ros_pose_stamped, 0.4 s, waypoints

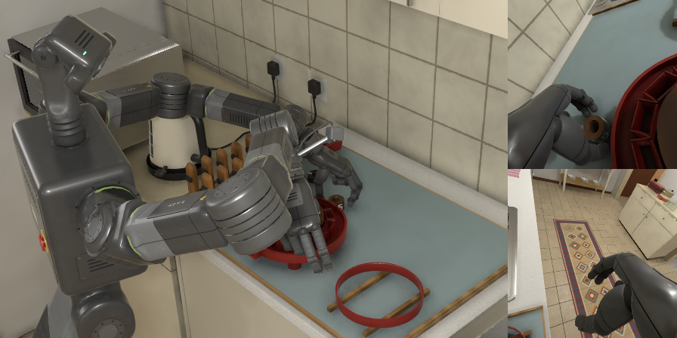R 329 -343 276, 26 -11 -96, -39 -92 0, 59, tips 15 10 125, 23 84 125, 6 83 126, -10 40 66, -22 39 59. L 590 90 36, -4 -8 -100, -88 48 0, 50, tips 15 -14 125, 24 -79 125, 6 -79 125, -10 -40 66, -22 -39 60. Base. Camera -188 -1380 1186, 31 79 -53, 91 -40 -7
right_pose: {position: {x: 0.3294, y: -0.3429, z: 0.2758}, orientation: {x: 0.970, y: -0.198, z: 0.139, w: 0.028}}
right_gripper: {position: 0.0585}
right_thumb: {thumb_x: 0.0147, thumb_y: 0.0099, thumb_z: 0.1246}
right_index: {index_x: 0.0233, index_y: 0.0837, index_z: 0.1255}
right_middle: {middle_x: 0.0060, middle_y: 0.0831, middle_z: 0.1258}
right_ring: {ring_x: -0.0100, ring_y: 0.0402, ring_z: 0.0656}
right_little: {little_x: -0.0216, little_y: 0.0390, little_z: 0.0592}
left_pose: {position: {x: 0.5902, y: 0.0896, z: 0.0363}, orientation: {x: 0.510, y: -0.859, z: 0.024, w: 0.039}}
left_gripper: {position: 0.0502}
left_thumb: {thumb_x: 0.0153, thumb_y: -0.0141, thumb_z: 0.1245}
left_index: {index_x: 0.0235, index_y: -0.0792, index_z: 0.1254}
left_middle: {middle_x: 0.0061, middle_y: -0.0794, middle_z: 0.1251}
left_ring: {ring_x: -0.0101, ring_y: -0.0398, ring_z: 0.0662}
left_little: {little_x: -0.0216, little_y: -0.0388, little_z: 0.0596}
base: {forward: 0.0000, left: 0.0000, turn_left: 0.000}

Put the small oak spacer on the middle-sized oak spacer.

right_pose: {position: {x: 0.3290, y: -0.3430, z: 0.2760}, orientation: {x: 0.970, y: -0.199, z: 0.139, w: 0.028}}
right_thumb: {thumb_x: 0.0147, thumb_y: 0.0102, thumb_z: 0.1246}
right_middle: {middle_x: 0.0060, middle_y: 0.0828, middle_z: 0.1258}
right_ring: {ring_x: -0.0101, ring_y: 0.0402, ring_z: 0.0656}
right_little: {little_x: -0.0211, little_y: 0.0390, little_z: 0.0589}
left_pose: {position: {x: 0.5903, y: 0.0895, z: 0.0362}, orientation: {x: 0.510, y: -0.859, z: 0.024, w: 0.039}}
left_gripper: {position: 0.0404}
left_thumb: {thumb_x: 0.0153, thumb_y: -0.0191, thumb_z: 0.1245}
left_index: {index_x: 0.0235, index_y: -0.0742, index_z: 0.1254}
left_middle: {middle_x: 0.0061, middle_y: -0.0744, middle_z: 0.1251}
left_ring: {ring_x: -0.0102, ring_y: -0.0400, ring_z: 0.0660}
left_little: {little_x: -0.0214, little_y: -0.0388, little_z: 0.0597}
base: {forward: -0.0001, left: -0.0001, turn_left: 0.000}
